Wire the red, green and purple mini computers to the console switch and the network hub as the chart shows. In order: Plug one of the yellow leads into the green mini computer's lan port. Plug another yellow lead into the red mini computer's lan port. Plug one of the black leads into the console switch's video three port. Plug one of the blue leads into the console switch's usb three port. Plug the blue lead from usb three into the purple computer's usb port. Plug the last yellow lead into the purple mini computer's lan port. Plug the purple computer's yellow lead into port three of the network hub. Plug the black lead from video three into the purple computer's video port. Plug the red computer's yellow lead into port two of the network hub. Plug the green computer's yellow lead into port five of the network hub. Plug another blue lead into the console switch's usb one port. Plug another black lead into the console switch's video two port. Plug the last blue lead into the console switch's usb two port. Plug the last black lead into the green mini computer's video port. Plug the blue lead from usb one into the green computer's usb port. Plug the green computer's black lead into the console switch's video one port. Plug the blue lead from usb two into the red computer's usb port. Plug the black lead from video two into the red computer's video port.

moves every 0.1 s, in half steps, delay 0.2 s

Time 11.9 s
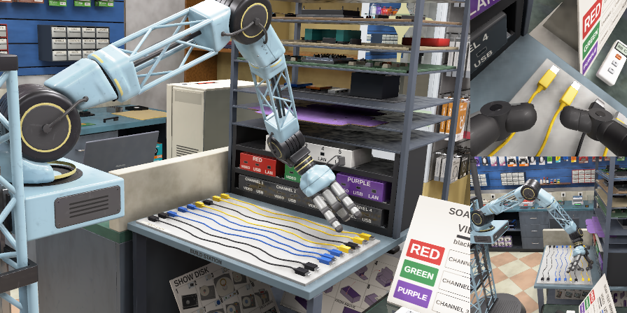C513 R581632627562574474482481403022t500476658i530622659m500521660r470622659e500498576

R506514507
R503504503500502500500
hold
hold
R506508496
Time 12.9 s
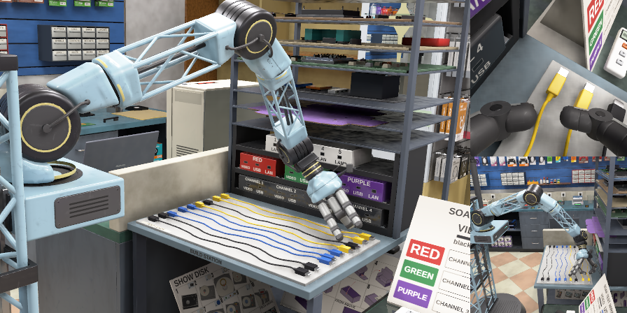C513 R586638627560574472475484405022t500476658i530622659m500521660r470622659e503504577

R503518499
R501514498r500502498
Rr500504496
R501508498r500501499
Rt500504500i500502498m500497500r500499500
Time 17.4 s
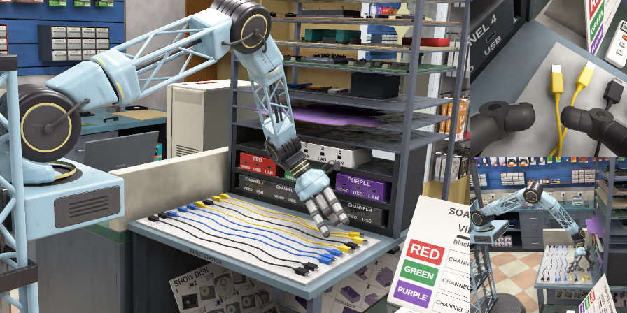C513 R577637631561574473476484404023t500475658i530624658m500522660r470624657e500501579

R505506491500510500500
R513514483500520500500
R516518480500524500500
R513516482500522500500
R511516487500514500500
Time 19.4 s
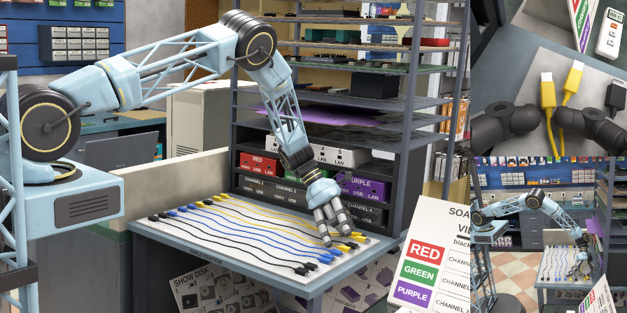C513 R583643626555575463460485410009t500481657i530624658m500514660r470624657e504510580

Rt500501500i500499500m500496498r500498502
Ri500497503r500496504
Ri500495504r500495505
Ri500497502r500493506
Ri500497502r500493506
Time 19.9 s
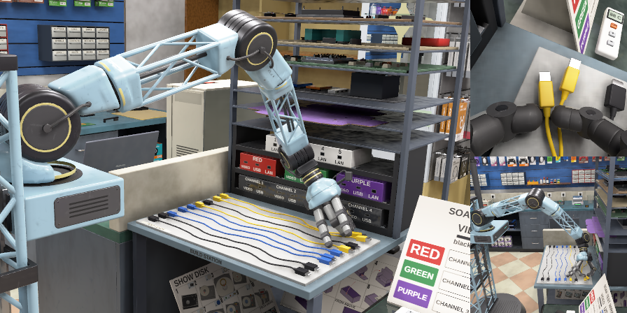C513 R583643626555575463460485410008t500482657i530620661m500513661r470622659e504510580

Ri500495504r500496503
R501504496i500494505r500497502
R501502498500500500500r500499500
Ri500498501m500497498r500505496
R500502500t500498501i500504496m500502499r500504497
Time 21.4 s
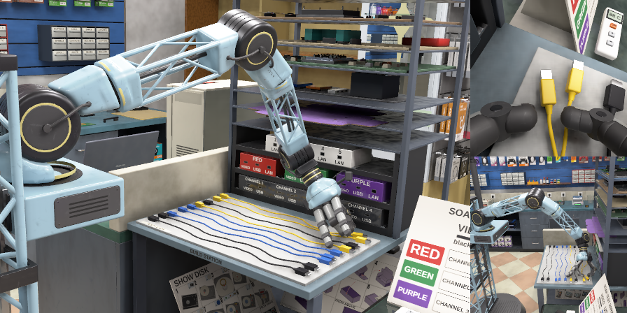C513 R583643625555575463460485410023t500476657i530624657m500522660r470623658e503510580

R486474508t500502500
R494486504t500503499
hold
hold
hold
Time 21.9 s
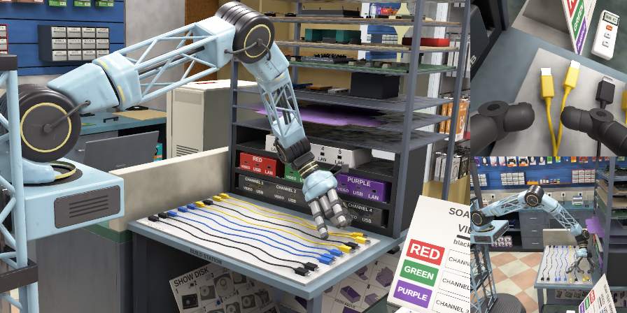C513 R581638627555575463460485410024t500475658i530624657m500522660r470625657e502506580

R505510493500502500500
R511522487498504499500
R513526488
R511522494
R511514494
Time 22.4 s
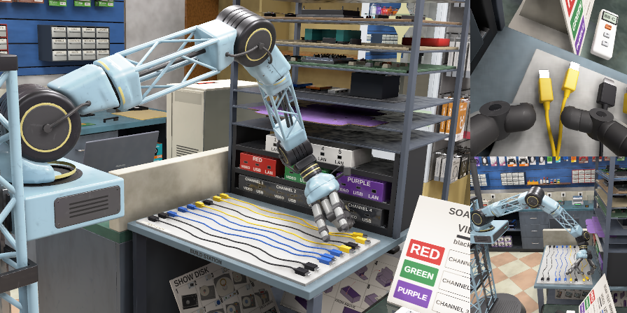C513 R583641625554574461458484411023t500476658i530624657m500522660r470625657e503509580

R511510494
R511506494
R511506494t500500501
hold
Rt500499502
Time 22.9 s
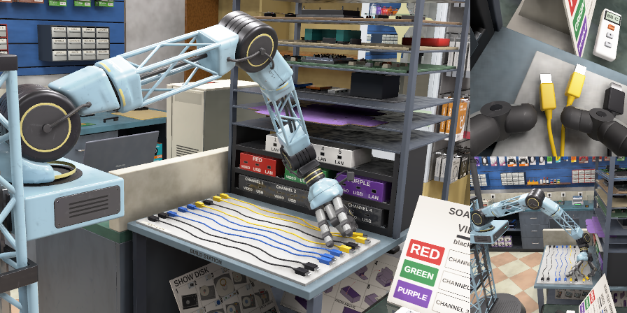C513 R585643624555574462458485410022t500477656i530624657m500522660r470625657e504511580

Rt500499502m500499500
Rt500503501m500495500
hold
Rt500503501m500495500
Rt500503501m500495500
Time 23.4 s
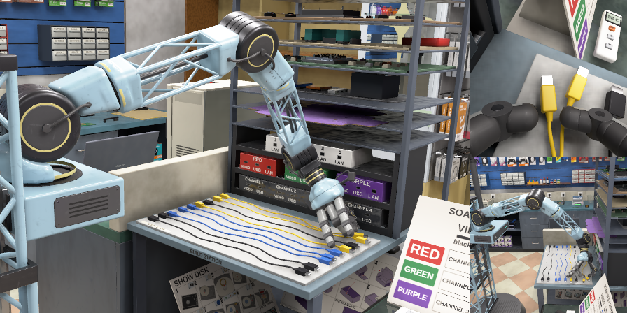C513 R586643624555574462459485410016t500479657i530624657m500519660r470625657e504511579

Rt500503501m500495500
Rt500503501
Rt500503500m500495500
Rt500501500m500499500
Ri500498502m500497498r500498502
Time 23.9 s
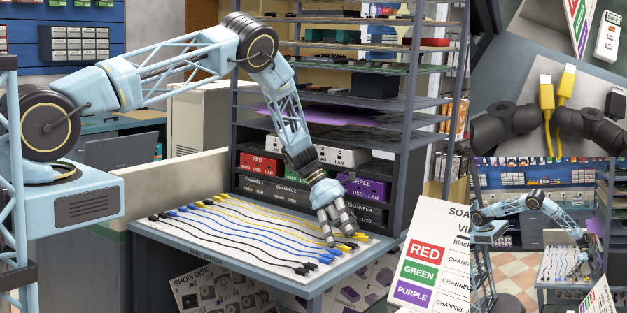C513 R586643624555574462458485410008t500482658i530624657m500514660r470625657e504512579

Rt500502499i500496504m500496498r500494505
Ri500494505r500493506
Ri500492506r500494505
Ri500492506r500493505
Ri500493505
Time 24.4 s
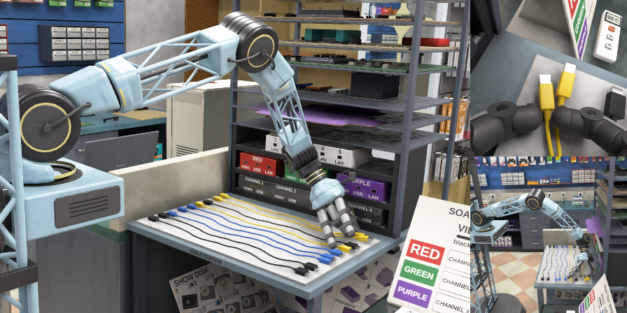C513 R586643624555574462458485410008t500482657i530618662m500513660r470619662e504512579

hold
R501504498r500496503
R501502498500500500500i500498501
Rt500500499i500502499m500499499r500500501
Rt500497500i500509494m500504500r500505496
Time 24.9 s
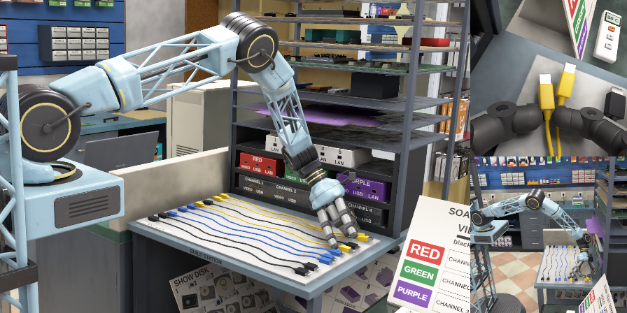C513 R586643624555574462458485410008t500482658i530612667m500513660r470614666e504512579

R500502500t500494501i500513490m500508500r500510492
Rt500494501m500509500r500510492
Rt500494501m500508500
Rt500494501i500505496
hold
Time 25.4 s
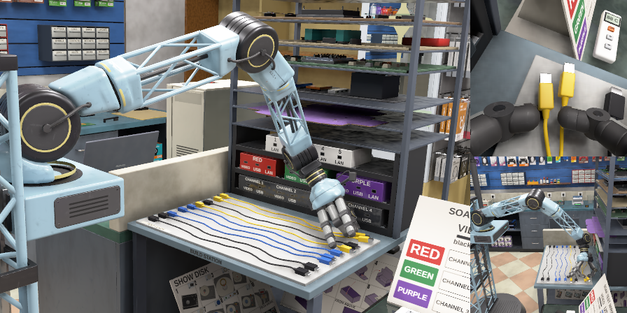C513 R586643624555574462458485410019t500478657i530620661m500521660r470624657e504512579

R499500502t500495502
R497494503i500501499
R493486506m500499500
R488476508t500499501
R486470510t500502500
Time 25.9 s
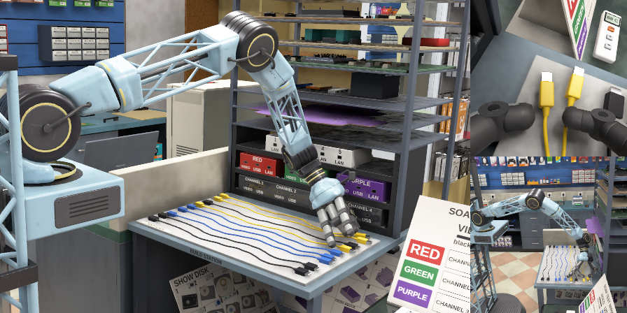C513 R585642625555574462458485410027t500474658i530625657m500523660r470623658e504510579

R491478507m500499500
Rt500503499
hold
R501500498
hold
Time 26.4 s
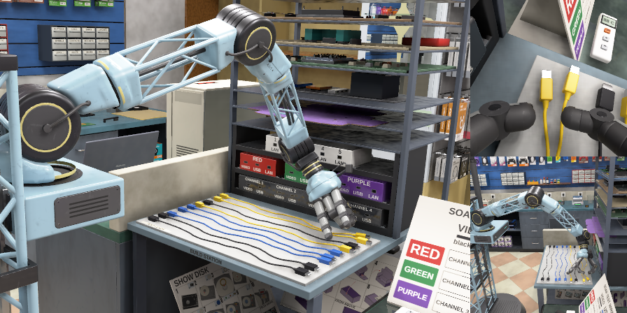C513 R583638626555574462458485410023t500475658i530625657m500522660r470623658e503507579

hold
R478494491500494496500
R453486482498486493500
R439474479497478490500
R444468479497474492500
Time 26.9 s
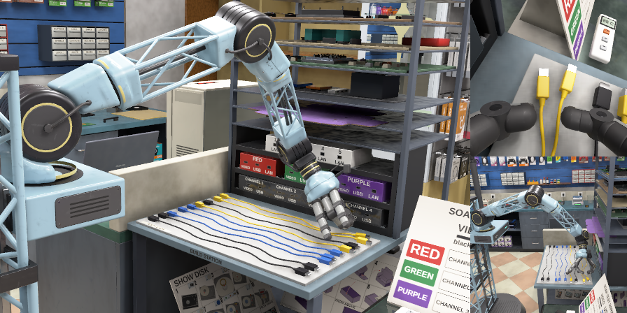C513 R579636624559573464462485409023t500476658i530625657m500522660r470623658e500502579

R462466488496468494500
R485464494495466496500
R509472504496466499500
R528482511497466503500
R536494514498466506500
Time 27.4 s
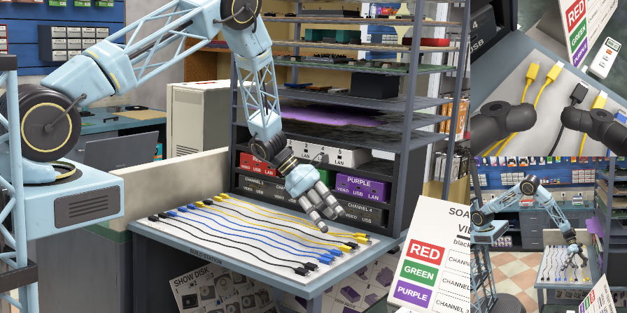C513 R572628622570568481489484402023t500476658i530625657m500522660r470623658e493487576

R534506513499468508500
R525518507501470509500
R516528502503474510500
R506534496503480508500
R498532495502486505500
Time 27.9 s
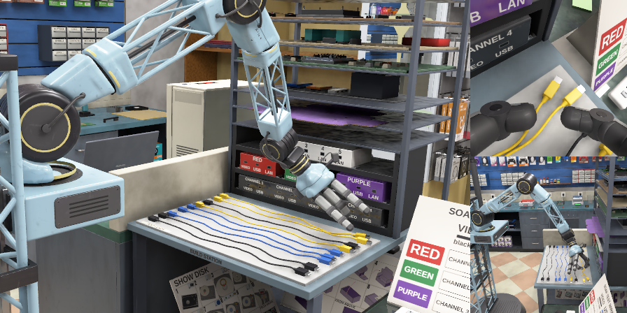C513 R579630625569573499517483403023t500476658i530625657m500522660r470623658e497486569

R495520496501492503500
hold
hold
R500500500
R502502501
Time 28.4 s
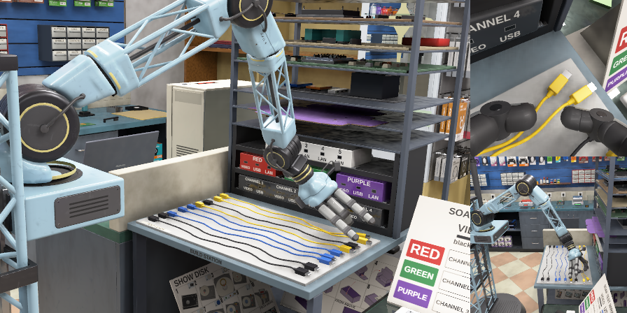C513 R579635625567574504524484404023t500476658i530625657m500522660r470623658e499487567

R508510501500502500500
R515518501500506500500
R516522502500506500500
R516522502500506500500
R513522499
R507522498
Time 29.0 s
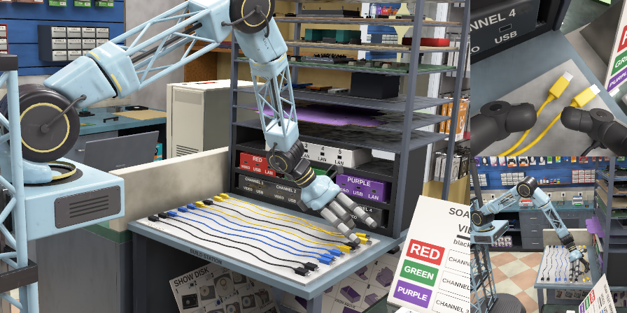C513 R581638625567574502521484404023t500476658i530625657m500522660r470623658e500491568

R504518500
R502512501
R502506501
Rt500499501
hold
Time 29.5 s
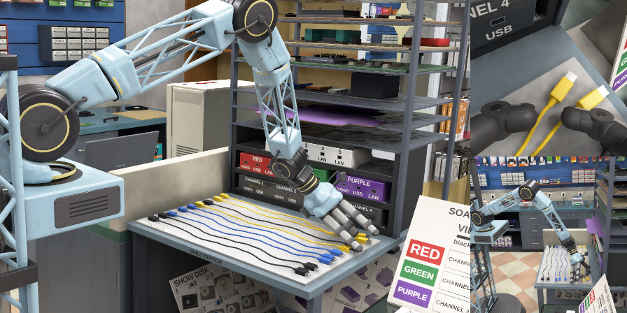C513 R583643625567574501519484403022t500477657i530625657m500522660r470623658e502495570

Rt500499501m500499500
Rt500503501m500496501
hold
Rt500504501m500495500
Rm500495500
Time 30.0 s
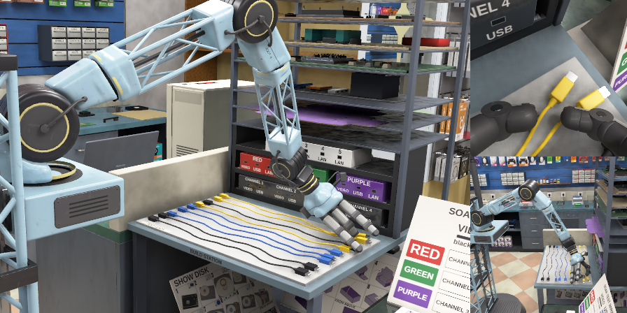C513 R583643625567574502520484403019t500478657i530625657m500520660r470623658e502495570

Rt500503501m500494500
Rt500503500m500495500
Rt500504500m500495499
Rt500504500m500494500
Rt500504500
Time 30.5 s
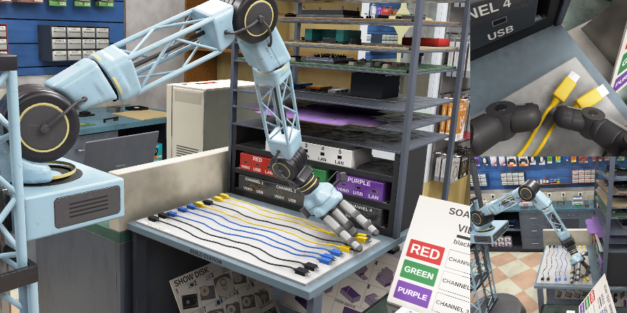C513 R583643625567574502520484403009t500481658i530625657m500513660r470624658e502495570

R499504497t500504500m500495500
Rt500504500m500494499
Rt500504500m500494499
Rt500505500
Rt500505500m500496499
